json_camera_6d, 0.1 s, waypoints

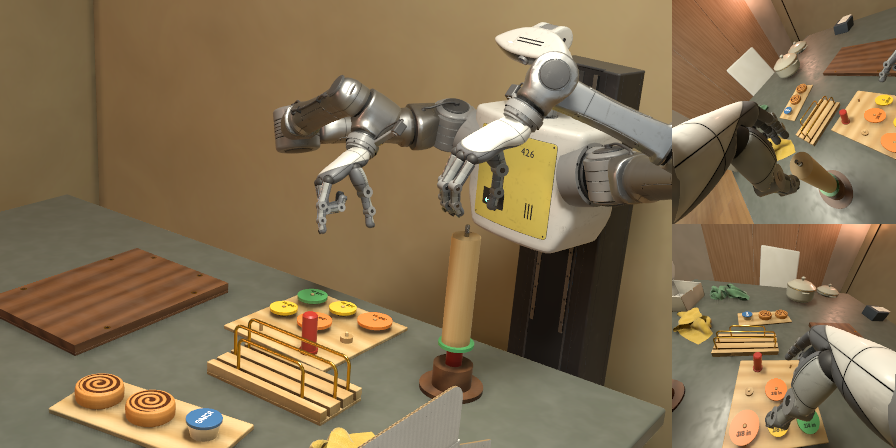R 20 -1 1839, 14 99 -5, -89 11 -43, 59, tips 10 -1 134, 16 102 136, 7 47 80, -11 44 71. L 217 -34 1573, -8 93 35, 91 -8 42, 60, tips 12 -13 134, 25 -89 136, 7 -89 135, -11 -88 131. Base. Camera 822, 5 -94 -34
{"right": {"position": [0.020, -0.001, 1.839], "rotation": [0.423, -0.109, -0.900, -0.895, 0.107, -0.434], "gripper": 0.059, "thumb": [0.010, -0.001, 0.134], "index": [0.016, 0.102, 0.136], "middle": [0.007, 0.047, 0.080], "ring": [-0.011, 0.044, 0.071]}, "left": {"position": [0.217, -0.034, 1.573], "rotation": [-0.416, -0.352, 0.839, 0.906, -0.081, 0.415], "gripper": 0.060, "thumb": [0.012, -0.013, 0.134], "index": [0.025, -0.089, 0.136], "middle": [0.007, -0.089, 0.135], "ring": [-0.011, -0.088, 0.131]}, "base": [0.000, 0.000, 0.000]}

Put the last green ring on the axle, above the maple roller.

{"right": {"position": [-0.003, 0.032, 1.879], "rotation": [0.396, -0.098, -0.913, -0.910, 0.095, -0.405], "gripper": 0.060, "thumb": [0.010, -0.001, 0.134], "index": [0.016, 0.102, 0.136], "middle": [0.007, 0.047, 0.080], "ring": [-0.011, 0.043, 0.070]}, "left": {"position": [0.216, -0.060, 1.572], "rotation": [-0.548, -0.324, 0.771, 0.833, -0.128, 0.538], "gripper": 0.062, "thumb": [0.013, -0.012, 0.134], "index": [0.025, -0.090, 0.136], "middle": [0.007, -0.089, 0.135], "ring": [-0.011, -0.090, 0.131]}, "base": [0.000, 0.000, 0.000]}
